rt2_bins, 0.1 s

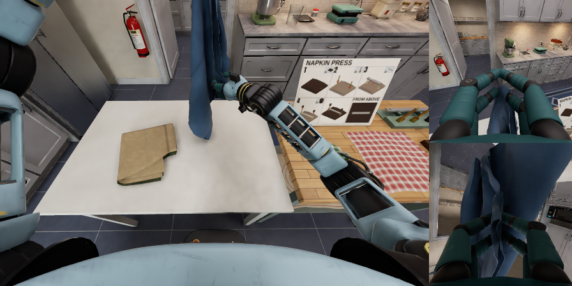R 627 -14 322, 79 57 -24, -61 77 -20, 0, tips 19 -12 128, 19 5 127, -19 8 128, -19 -8 128. L 682 31 663, 95 -24 -17, -25 -97 0, 0, tips 19 4 131, 19 -6 132, -19 -9 130, -19 4 131. Base. Head 0 54. Camera 128 0 629, 58 0 -81, 0 -100 0

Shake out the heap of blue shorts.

0 128 128 135 128 128 128 255 128 128 128 128 128 128 128 128 128 128 128 128 128 128 136 128 128 128 255 128 128 128 128 128 128 128 128 128 128 128 128 128 128 128 128 128
